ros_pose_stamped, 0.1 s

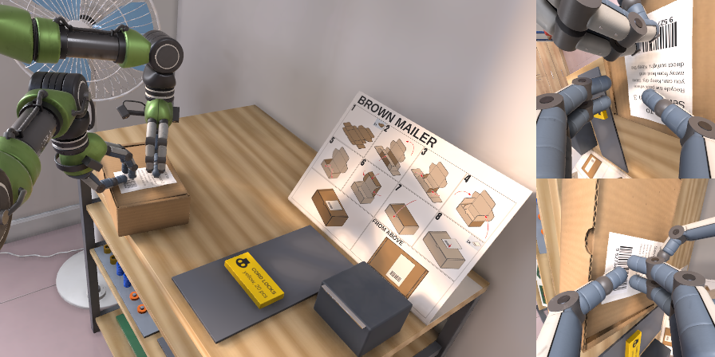R 440 -62 868, 72 -12 -69, 68 -12 73, 0, tips 0 -7 143, 12 10 146, -12 10 146. L 491 -102 885, -54 -48 -70, 53 45 -72, 32, tips 0 26 146, 12 -23 146, -12 -23 146. Base. Camera -99 -666 1433, 74 38 -56, 54 -83 15
right_pose: {position: {x: 0.4401, y: -0.0616, z: 0.8681}, orientation: {x: 0.703, y: 0.592, z: 0.255, w: 0.301}}
right_gripper: {position: 0.0004}
right_thumb: {thumb_x: 0.0000, thumb_y: -0.0072, thumb_z: 0.1435}
right_index: {index_x: 0.0115, index_y: 0.0103, index_z: 0.1461}
right_middle: {middle_x: -0.0115, middle_y: 0.0104, middle_z: 0.1462}
left_pose: {position: {x: 0.4908, y: -0.1020, z: 0.8847}, orientation: {x: -0.384, y: -0.837, z: 0.357, w: 0.158}}
left_gripper: {position: 0.0315}
left_thumb: {thumb_x: 0.0000, thumb_y: 0.0258, thumb_z: 0.1456}
left_index: {index_x: 0.0115, index_y: -0.0230, index_z: 0.1463}
left_middle: {middle_x: -0.0115, middle_y: -0.0226, middle_z: 0.1463}
base: {forward: 0.0000, left: 0.0000, turn_left: 0.000}

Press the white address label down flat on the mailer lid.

right_pose: {position: {x: 0.4391, y: -0.0611, z: 0.8635}, orientation: {x: 0.703, y: 0.593, z: 0.253, w: 0.300}}
right_gripper: {position: 0.0093}
right_thumb: {thumb_x: 0.0000, thumb_y: -0.0162, thumb_z: 0.1465}
right_index: {index_x: 0.0115, index_y: 0.0107, index_z: 0.1462}
right_middle: {middle_x: -0.0115, middle_y: 0.0107, middle_z: 0.1463}
left_pose: {position: {x: 0.4868, y: -0.0986, z: 0.8880}, orientation: {x: -0.386, y: -0.837, z: 0.353, w: 0.163}}
left_gripper: {position: 0.0626}
left_thumb: {thumb_x: 0.0000, thumb_y: 0.0570, thumb_z: 0.1465}
left_index: {index_x: 0.0115, index_y: -0.0229, index_z: 0.1462}
left_middle: {middle_x: -0.0115, middle_y: -0.0230, middle_z: 0.1464}
base: {forward: -0.0001, left: 0.0002, turn_left: 0.000}
